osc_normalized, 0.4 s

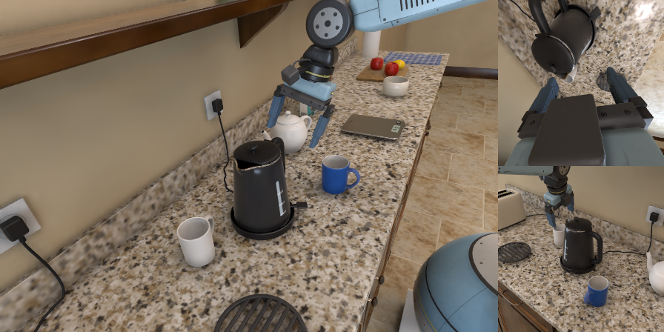R 288 -591 1207, 18 -28 -94, 0 96 -28, 94. Camera 836 -325 1514, -68 -49 -54, -53 84 -9

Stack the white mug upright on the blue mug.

[0.494, -0.241, -0.133, 0.032, 0.267, 0.255, -1.00]
